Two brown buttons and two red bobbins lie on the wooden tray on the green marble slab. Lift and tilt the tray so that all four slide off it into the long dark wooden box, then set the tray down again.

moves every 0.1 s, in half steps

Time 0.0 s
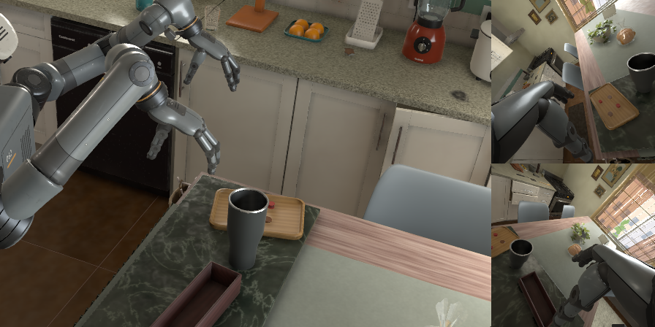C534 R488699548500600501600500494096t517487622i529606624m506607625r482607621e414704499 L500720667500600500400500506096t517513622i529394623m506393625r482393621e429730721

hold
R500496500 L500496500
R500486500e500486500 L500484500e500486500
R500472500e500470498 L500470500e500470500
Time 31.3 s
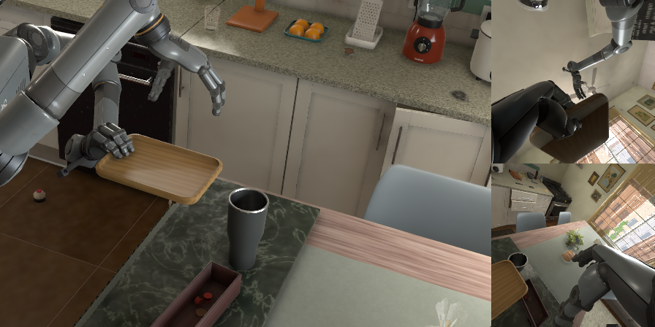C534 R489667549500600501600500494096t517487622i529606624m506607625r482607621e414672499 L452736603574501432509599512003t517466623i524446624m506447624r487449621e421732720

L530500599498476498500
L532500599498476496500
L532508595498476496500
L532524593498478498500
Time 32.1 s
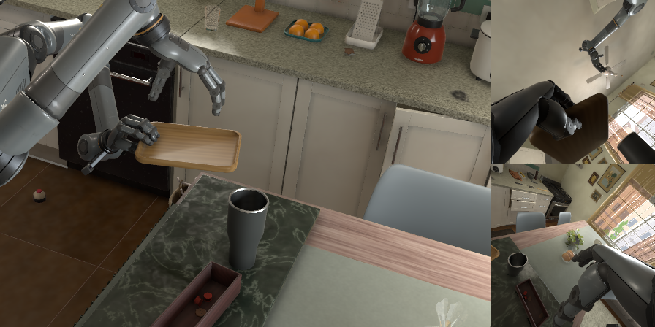C534 R488667548500600501600500494096t517487622i529606624m506607625r482607621e414672499 L464751638589500455506599513003t517466623i524446624m506447624r487449621e407722731

L514600535500490500500
L511600529500492500500
L506604523500494498500
L506604517500494498500
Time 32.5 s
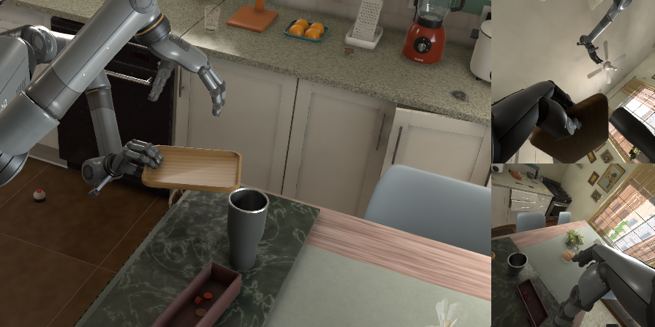C534 R489667548500600501600500494096t517487622i529606624m506607625r482607621e414672499 L467776645592499461506599513003t517466623i524446624m506447624r487449621e409735726

L503602512
L501594506
L500580502
L500564500
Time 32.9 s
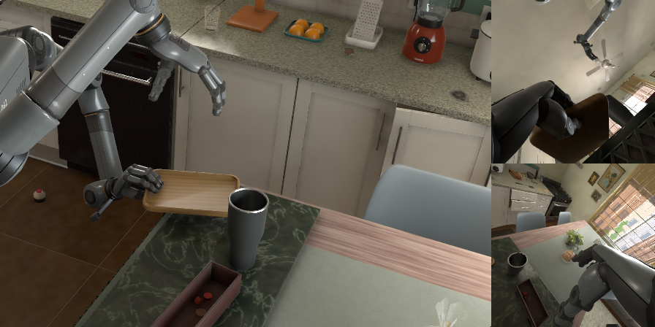C534 R489667548500600501600500494096t517487622i529606623m506607625r482607621e414672499 L467796647592499462506599513003t517466623i524446624m506447624r487449621e408749718

L500546498
L498528500t505462481i498526486m500506497
L498514500
L500506500
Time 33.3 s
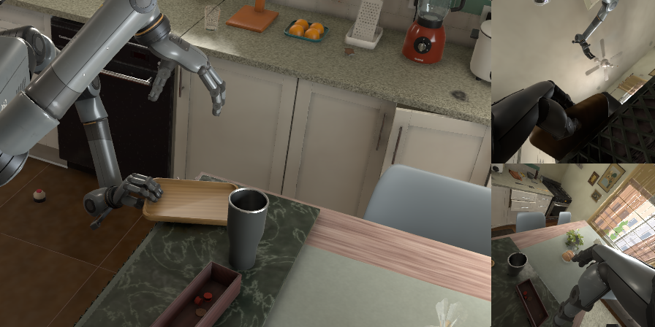C534 R489667548500600501600500494096t517487622i529606624m506607625r482607621e414672499 L467802647592500462506599513003t516466623i524446624m506447624r487449621e408753713

L500500500
hold
hold
L500500500
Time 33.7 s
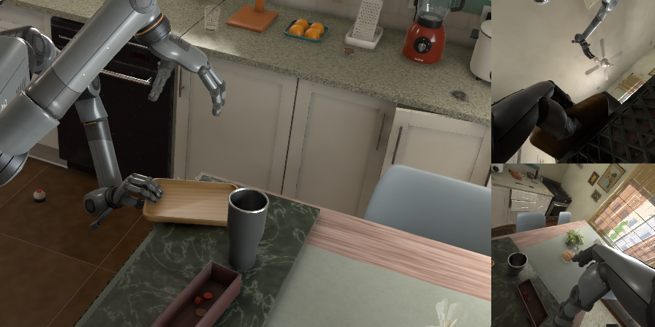C534 R489667548500600501600500494096t517487622i529606624m506607625r482607621e414672499 L467802647592500462505599513003t516466623i524446624m506447624r487449621e408753713

L500504500
L500508500
L498510500
L498510500
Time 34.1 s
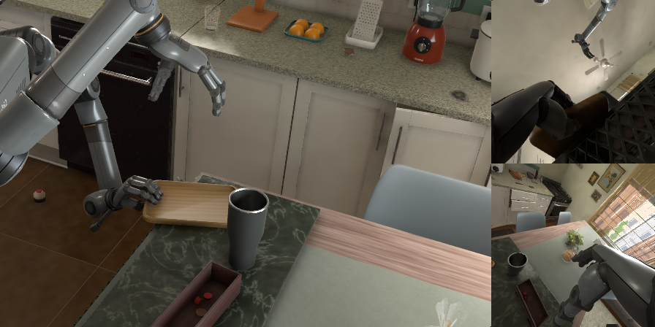C534 R489667548500600501600500494096t517487622i529606624m506607625r482607621e414672499 L467804647592500462505599513003t517466623i524446624m506447624r487449621e408755712

L500508500
L500508500
L500510500
L500496500
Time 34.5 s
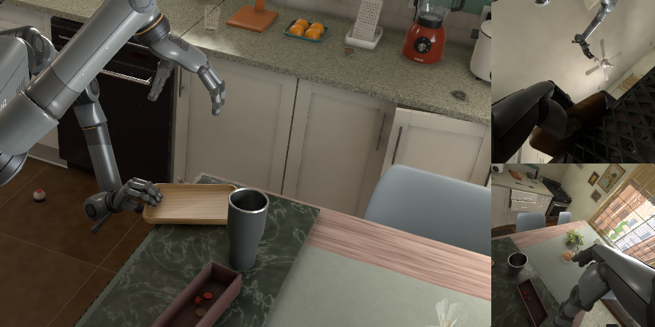C534 R488667548500600501600500494096t517487622i529606624m506607625r482607621e414672499 L467805647592499462506599512003t517465623i524445624m506447624r487450620e408756710

hold
hold
L500500500
hold
